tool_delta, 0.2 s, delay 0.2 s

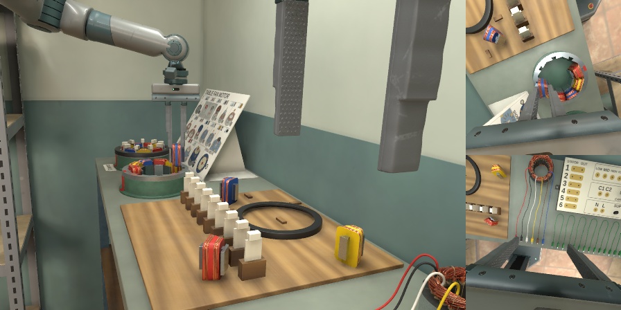R 78 45 294, 0 100 0, 37 0 -93, 128. L -155 199 1062, 0 100 0, -99 0 -15, 24. Base. Camera 331, 1 21 98, 100 -3 0

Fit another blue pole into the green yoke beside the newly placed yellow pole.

R500500500500500500500 L500501542500500500477 B500500500
